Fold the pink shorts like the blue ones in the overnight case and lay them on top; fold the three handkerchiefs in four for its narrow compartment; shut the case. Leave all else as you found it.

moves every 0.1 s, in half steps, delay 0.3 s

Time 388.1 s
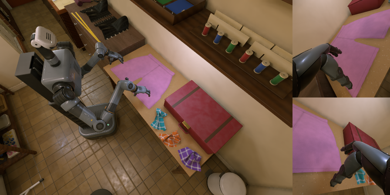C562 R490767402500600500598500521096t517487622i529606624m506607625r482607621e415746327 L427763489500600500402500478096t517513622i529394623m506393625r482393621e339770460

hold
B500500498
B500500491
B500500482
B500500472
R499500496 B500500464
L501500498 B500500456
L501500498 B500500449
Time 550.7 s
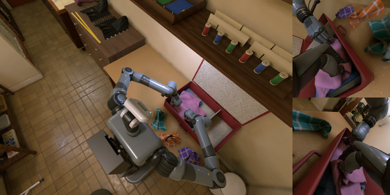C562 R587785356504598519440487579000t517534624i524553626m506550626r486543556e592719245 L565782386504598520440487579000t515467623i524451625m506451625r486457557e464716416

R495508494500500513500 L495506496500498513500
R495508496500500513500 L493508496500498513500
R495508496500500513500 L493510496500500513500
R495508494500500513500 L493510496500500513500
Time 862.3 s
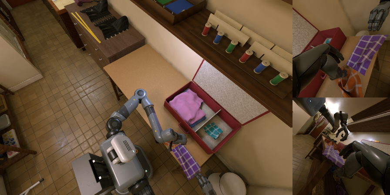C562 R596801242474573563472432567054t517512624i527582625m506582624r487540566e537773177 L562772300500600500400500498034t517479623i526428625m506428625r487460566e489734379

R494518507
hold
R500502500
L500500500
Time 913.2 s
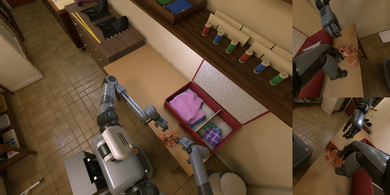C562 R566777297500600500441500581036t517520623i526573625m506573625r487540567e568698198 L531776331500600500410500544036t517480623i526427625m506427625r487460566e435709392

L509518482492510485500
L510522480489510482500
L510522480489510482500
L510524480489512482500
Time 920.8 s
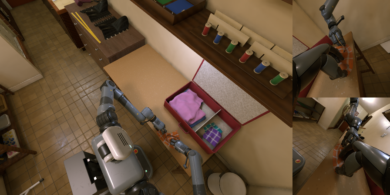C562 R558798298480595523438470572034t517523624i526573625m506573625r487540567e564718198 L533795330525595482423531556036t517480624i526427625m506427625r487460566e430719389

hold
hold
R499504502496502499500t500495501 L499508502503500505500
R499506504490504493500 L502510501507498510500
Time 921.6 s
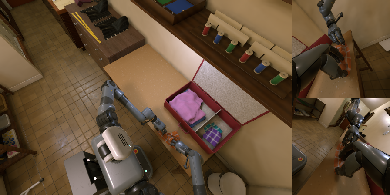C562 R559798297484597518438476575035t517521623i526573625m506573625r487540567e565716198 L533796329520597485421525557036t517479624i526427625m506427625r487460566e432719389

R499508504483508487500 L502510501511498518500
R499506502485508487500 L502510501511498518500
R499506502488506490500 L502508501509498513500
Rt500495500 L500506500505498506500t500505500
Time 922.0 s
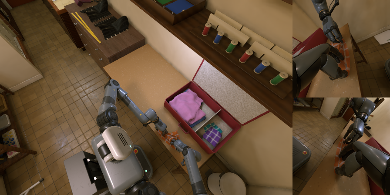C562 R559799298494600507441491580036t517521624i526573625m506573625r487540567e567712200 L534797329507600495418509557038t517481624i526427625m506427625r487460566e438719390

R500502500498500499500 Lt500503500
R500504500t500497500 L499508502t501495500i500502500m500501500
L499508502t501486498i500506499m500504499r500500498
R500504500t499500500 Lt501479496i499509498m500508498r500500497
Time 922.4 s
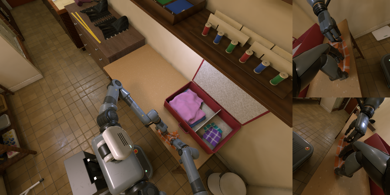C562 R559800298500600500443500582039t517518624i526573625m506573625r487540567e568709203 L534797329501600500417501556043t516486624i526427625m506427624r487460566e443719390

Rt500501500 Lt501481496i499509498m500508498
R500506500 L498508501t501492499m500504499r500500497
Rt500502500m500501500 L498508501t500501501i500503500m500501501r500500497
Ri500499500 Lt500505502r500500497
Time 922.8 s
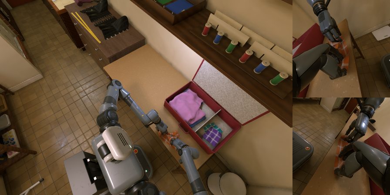C562 R559800298500600499443501582039t517517624i526573625m506573625r487540567e568709203 L534797329501600500417501556021t517470622i525432624m506433623r487460564e442719390

Rt500503499 Lt499505502i500502501r500500497
Rt500503499 Lr500499498
Rt500504499 Lt500503501m500500501r500499500
Rt500504500i500498500m500498500 Li500502500r500499502
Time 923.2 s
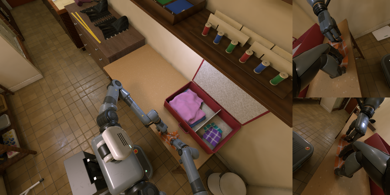C562 R559800298500600499443501582039t517517624i526574625m506573625r487540567e568709203 L534797329501600500417501556017t518469622i525434624m506436623r487460561e442719390

Rt500507499i500496499m500496499r500500498 Lr500500503
Rt501510498i500494499m500495498r500500497
Rt501508499m500496499 Lr500501502
Rt500502500i500497500m500499500r500500497 Lr500501502
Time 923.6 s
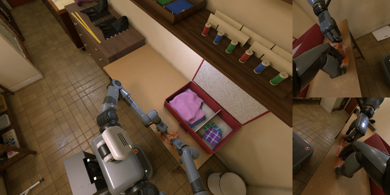C562 R559800298500600500443500582035t517521623i526573625m506572624r487540567e568709203 L534797329501600499417501556019t517471623i525435624m506436624r487459561e442719390

Rt500498501i500497500m500500501r500500497
Rt499497501r500500497 Lr500500502
Rt500497501r500501498 Lt499502500
Rr500501500
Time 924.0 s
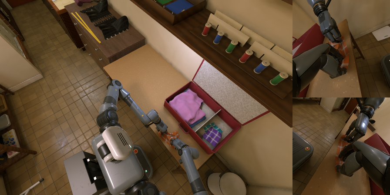C562 R559800298500600500443500582025t517529622i526571624m506568623r487540563e568710203 L534797329501600499417501556019t517471623i525434625m506436624r487460564e442719390

Rt500503500i500495500m500498500r500500502 Lt500497500i500504500m500502500
R500506500t501514496i499490498m500492498r500500501 Lt501486496i499509498m500507498r500500499
R499506502t502525491i499483496m500487495r500500499 L499510502t503474491i499515495m500512495r500500497
R499506502t503528488i498481494m500485494r500500497 L500510500t503471487i498519493m500515493
R499504504t502519492i499486496m500489496r500500497 Lt502480491r500500497
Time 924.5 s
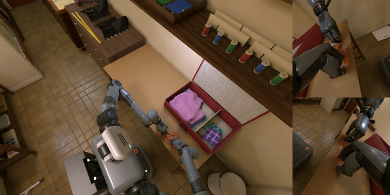C562 R559800298500600500443500582026t517527623i526571625m506568624r487541561e568710203 L534797329501600499417501556020t517472623i525435625m506436624r487460565e442719390

R496502505t501510496i499490497m500493498r500501497 Li499515495m500508497r500500497
R497504503t502510496i499489497m500494499 L500508500m500508497
R499504504t502511495i499488496m500493498r500501498 Lt503482491i499517494m500510496r500500497
R499506504t502513494i499488496m500493498 L502508499t503481491i499517494
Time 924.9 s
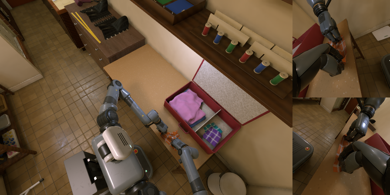C562 R559800299500600500443500582000t518550615i525558622m506554619r487541559e569710203 L534798329501600500417501556000t518456619i525441623m506446621r487460562e443720390

R496506505t503514494i499487496m500493497r500501499 Lt503480490i499517494m500510495r500499498
R496506505t503515493m500493497 L502510499t503479490i499518493m500510495
R498506506t503516492i499487495m500492496 Lm500511495r500499499
R498506506t503517492i499487495 L502508499t503478489r500499499
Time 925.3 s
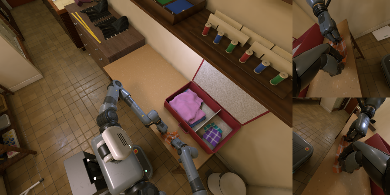C562 R558800300500600500443500582000t518549617i524556622m506551620r486542557e569710204 L535797329501600500417501556000t518456619i525442624m506447622r487460558e443720390

R499506504 Lt503477489i499518493m500511494r500499499
Ri499486494m500492496 Lr500499499
R499506502t503518491
Ri499485494m500491496 Lm500511494
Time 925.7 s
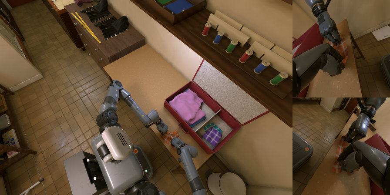C562 R558800300500600500443500582000t517549618i524555623m506550621r486543556e569710204 L535797329501600500417501556000t518457620i524443624m506448622r487458557e444720390

R499504502 L502508501t503476488i498518492
hold
Rt504519490i499484493m500491495
L500506500
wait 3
R499502502 L500502500
R500496500 L502496501
R500490500m500491495 L502490501
R499484502 L501486498i498519492
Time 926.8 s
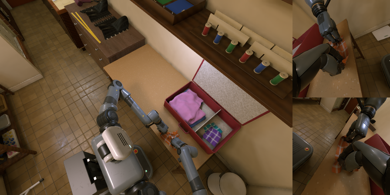C562 R557800300500600500443500582000t517550619i524555624m506549621r486543556e569710204 L535797329501600500417500556000t518457620i524443625m506448623r486457556e444720390

R500482500i499483493 L501482498
R500482500 L500482500m500512493
R500486500 L500486500t504476488
Rt504519489i499482492 L500494500
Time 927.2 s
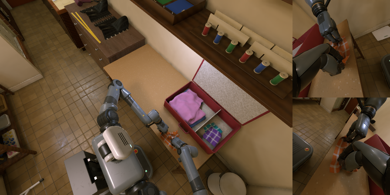C562 R557798301500600500443500582000t517550619i524556624m506549621r486543556e569709204 L535795329500600500417500556000t518457620i524443625m506448623r486457556e444719390

Rm500490494
R500500500 L500500500
Rt503515493i499485494m500493497r500501498 Lt504475488
Rt501508496i499490496m500497498
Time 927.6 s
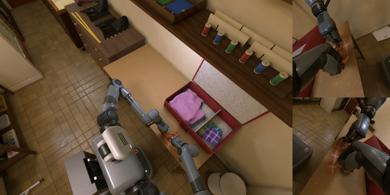C562 R558795301500600500443500582000t517550619i524556625m506549621r486543556e569708203 L535792328500600500417500556000t518457620i524443625m506448623r486457556e444717391

Rt500500499i499494498m500500501r500501498 Li498520492
Rt499493502i500497500m500503502r500501498 Lm500513493
Rt499491502i500499500m500504502r500500501
Ri500499500r500499503 Lt504474487i498521491
Rr500498504 Lm500514492
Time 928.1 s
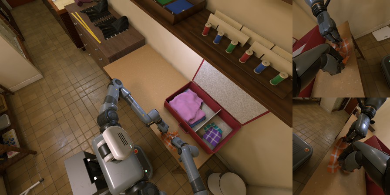C562 R558795301500600500443500582000t518548619i524556625m506549622r486544555e569708203 L535792329500600500417500556000t518456621i524442625m506448623r486457556e444717391

Rt499500500i500498499m500499500r500498504
Rt499492502i500499500m500501501r500498509
Rt500496502i500498500m500499501r500499508 Lt504474486
Rt500497502
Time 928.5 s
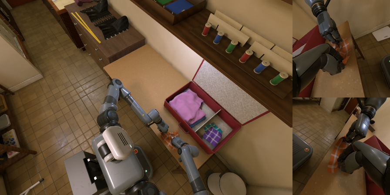C562 R558795301500600500443500582000t517540621i524555625m506553624r487542558e569708203 L535792329500600500417500556000t518457621i524443625m506448623r486457556e444717391

Rt500501501i500498500r500500502
Rt500503500
Rt500501500i500502500m500504500
R500498500504504501500t501495501i501509500m500510500
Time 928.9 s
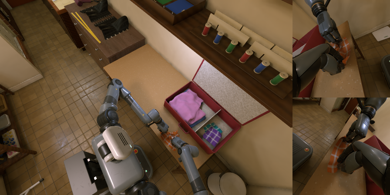C562 R558795301500600500443500582000t516536623i524553625m506552625r487541566e569708203 L535792328500600500417500556000t518457621i524443625m506448623r486457556e444717391

R502496501512512503500t501489501i501514501m500515500
R502494501515516506500t500484500i502516500m500517500
R504494501517514507500t500486500i501515500m500514500
R502494501517514507500
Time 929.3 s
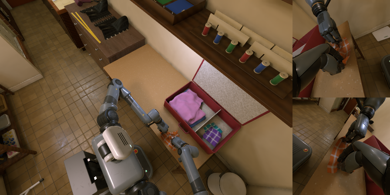C562 R557795301499600502445498583007t517535624i524558625m506558625r487540566e569708203 L535793329500600500417500556000t518457621i524443625m506448623r486457556e444717391

R502494501515516506500
R503494503515516506500
R501496502515516506500
R502496501515514506500
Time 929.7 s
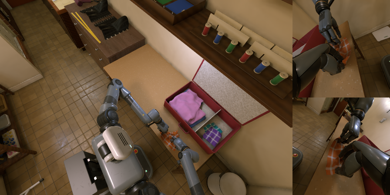C562 R558793301495599514455485588038t517520624i526575625m506575625r487540566e566709197 L535792328500600500417500556000t518457621i524443625m506448623r486457556e444717391

R502496501515514506500
R501496502517516507500
R501494502517516505500
R502494501515516504500
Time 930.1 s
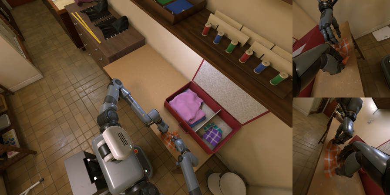C562 R559792302493596526467473591040t517519624i526575625m506575625r487540566e564709192 L535792328500600500417500556000t518457621i524443625m506448623r486457556e444717391

R502496501515514506500
R499504504511510505500
R498514506
R496520505
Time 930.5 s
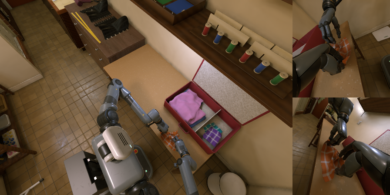C562 R559791303492592538480461590040t517519624i526575625m506575625r487540566e561711188 L535792329500600500417500556000t518457621i524443625m506448623r486457556e444717391

R499522504
R499516502
hold
hold
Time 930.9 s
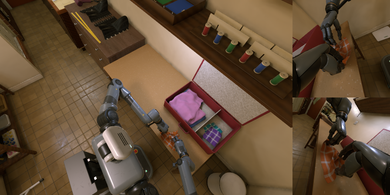C562 R559794304492591542483458589040t517519624i526575625m506575625r487540566e559715187 L535792329500600500417500556000t518457621i524443625m506448623r486457556e444717391

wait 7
R500502500
hold
R498502499
R498502499
